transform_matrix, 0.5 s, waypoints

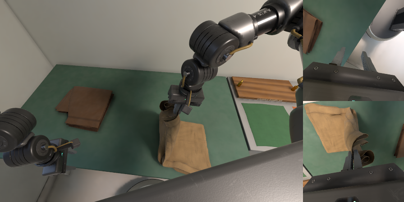R 383 -191 234, 4 13 -99, 28 95 13, 4. L 335 254 112, 10 -9 -99, -99 5 -11, 50. Base. Head -14 53. Camera 122 -18 693, 58 -15 -80, -25 -97 0
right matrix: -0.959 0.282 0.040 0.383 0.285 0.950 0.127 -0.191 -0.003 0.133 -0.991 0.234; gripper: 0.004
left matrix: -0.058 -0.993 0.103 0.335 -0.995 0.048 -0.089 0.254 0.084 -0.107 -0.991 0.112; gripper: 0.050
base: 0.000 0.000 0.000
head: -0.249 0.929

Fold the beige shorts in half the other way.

right matrix: -0.957 0.281 0.071 0.370 0.290 0.935 0.206 -0.231 -0.008 0.218 -0.976 0.222; gripper: 0.001
left matrix: -0.058 -0.993 0.103 0.335 -0.995 0.048 -0.089 0.254 0.083 -0.108 -0.991 0.112
